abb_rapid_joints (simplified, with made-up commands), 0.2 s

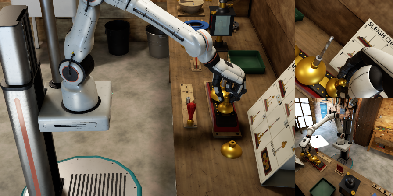R joints 19 12 106 19 34 -51, 660 -125 126, 0 1 -100, 100 6 0, 16, tips 22 48 176, 34 85 178, 9 84 177, -14 60 80, -31 59 72. Torso joints 440. Base. Camera 326 -1452 1040, 1 82 -57, 100 -2 -1
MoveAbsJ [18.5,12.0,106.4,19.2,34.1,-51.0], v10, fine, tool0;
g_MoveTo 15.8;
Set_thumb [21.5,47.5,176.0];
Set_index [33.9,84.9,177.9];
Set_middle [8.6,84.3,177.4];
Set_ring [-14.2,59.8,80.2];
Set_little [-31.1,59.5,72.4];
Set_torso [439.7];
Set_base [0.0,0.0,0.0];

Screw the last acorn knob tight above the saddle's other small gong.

MoveAbsJ [15.9,10.6,108.0,6.4,29.3,-28.1], v300, fine, tool0;
g_MoveTo 1.1;
Set_thumb [22.8,64.6,171.0];
Set_index [32.1,76.0,175.1];
Set_middle [8.3,77.7,174.9];
Set_ring [-14.3,59.9,80.1];
Set_little [-30.5,59.3,72.3];
Set_base [0.0,0.1,0.0];
